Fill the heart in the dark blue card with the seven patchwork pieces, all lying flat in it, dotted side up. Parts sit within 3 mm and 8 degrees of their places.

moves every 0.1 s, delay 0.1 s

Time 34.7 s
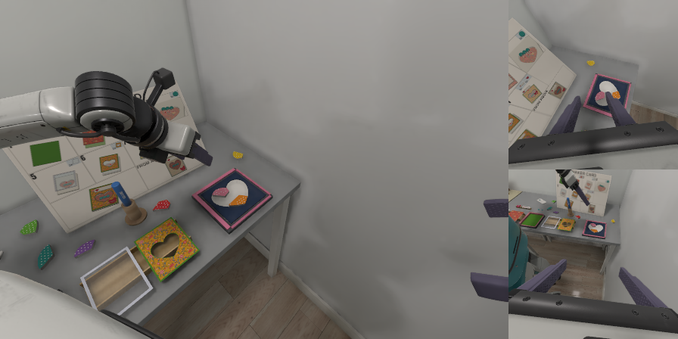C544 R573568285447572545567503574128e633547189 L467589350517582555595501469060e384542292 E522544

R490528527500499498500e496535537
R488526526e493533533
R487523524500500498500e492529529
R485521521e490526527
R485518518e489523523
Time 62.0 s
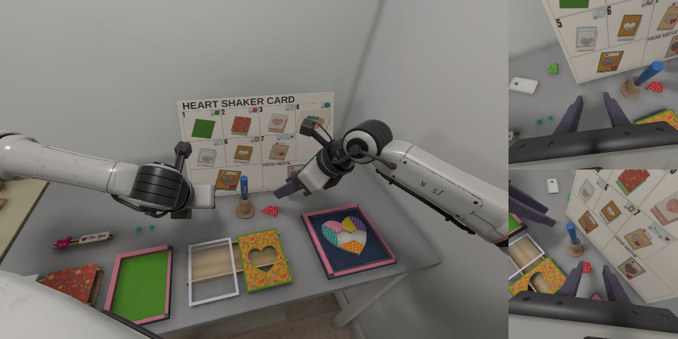C544 R522618345457585531559500581047e595563263 L461621342500585553600500500050e389542298 E522544

R493534496500486500500 L452500527501501500500
R494524498500491499500 L453500528502501500500
R494515500500495499500 L456503531
R496509501 L461506533502501500500
R498504502500499500500 L472510536
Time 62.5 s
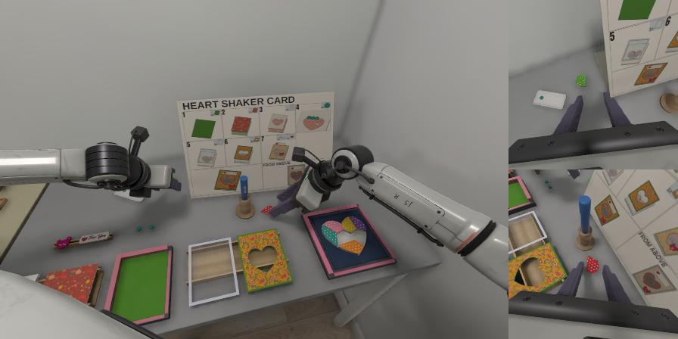C544 R518631344453585524545500589047e589568264 L436622358501583556600499498050e377540281 E522544

L483513535502500501500
L492515529
L496516521501500500500
L498512513
L499508506
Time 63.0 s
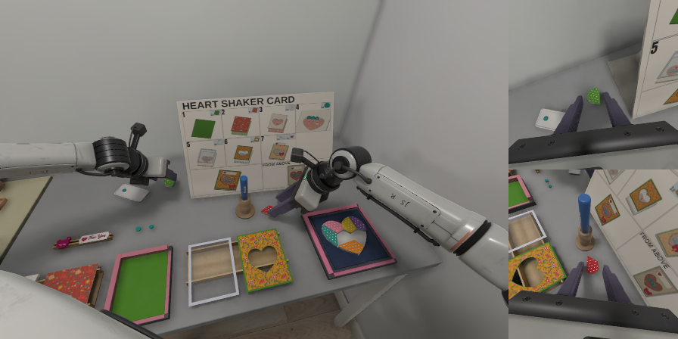C544 R518631344453585523544500590047e589568264 L431630372501582557600500498050e381542287 E522544

L500504502
hold
hold
R494506502500496500500
R488512504500492500500
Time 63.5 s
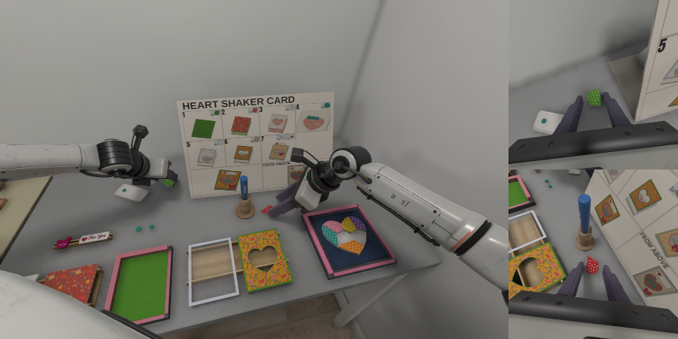C544 R517632344452585522542500591047e587568265 L431631373501582557600500498050e381542288 E522544

R486514504500493500500
R490513503500496500485
R494510502
R497506501
hold
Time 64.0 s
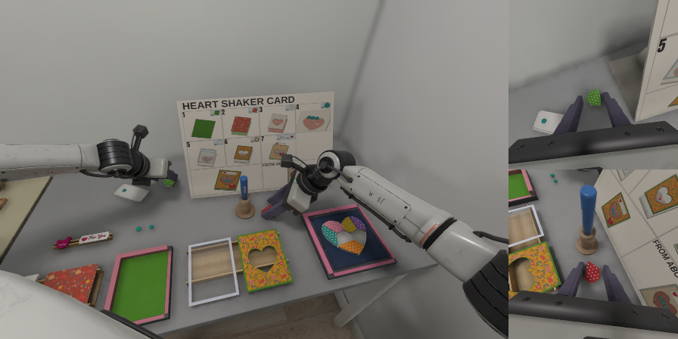C544 R513638346450585519535500594047e580570267 L431631373501582557600500498050e381542288 E522544

hold
R500501501
hold
hold
R500494501
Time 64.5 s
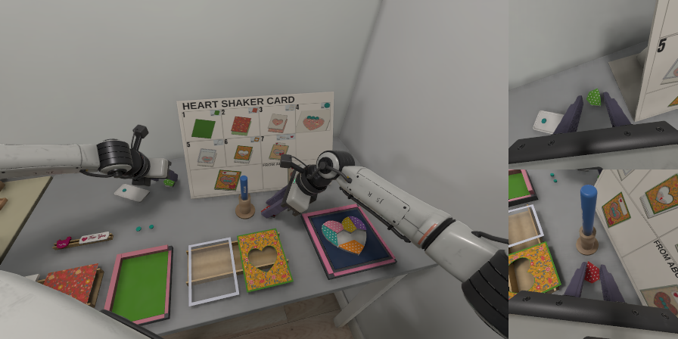C544 R513638346450585519535500594032e580570267 L431631373501582557600500498050e381542288 E522544

R500489500
R501491500
R501497500
R500499500
hold
hold
